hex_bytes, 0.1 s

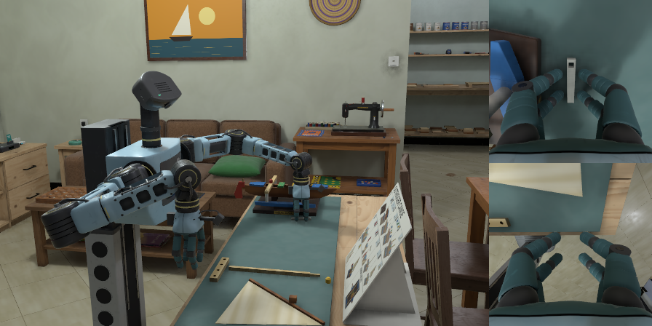R -147 526 1187, 0 100 0, -21 0 -98, 26, tips 19 -21 131, 19 21 131, -19 21 131, -19 -21 131. L 210 663 1898, 0 100 0, -4 0 -100, 22, tips 19 19 131, 19 -19 131, -19 -18 131, -19 19 131. Base. Camera 687, 0 23 97, 100 2 0

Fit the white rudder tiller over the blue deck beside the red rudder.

800800800800800800C38800800800800800800800800800800800800800800800800800800DB78067BD80580083C80480083880C8007C880C800800800
